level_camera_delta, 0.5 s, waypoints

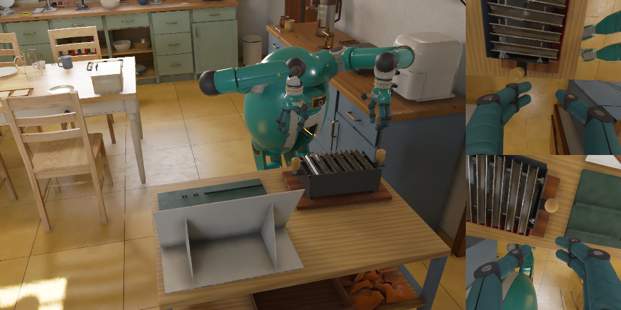R 200 700 1361, 0 100 0, -90 0 -44, 38, tips 0 -28 145, 12 27 147, -12 27 147. L 522 701 1407, 0 100 0, -20 0 98, 38, tips 0 28 145, 12 -27 147, -12 -27 147. Base. Camera 940, -1 51 86, 100 3 0

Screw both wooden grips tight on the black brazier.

done
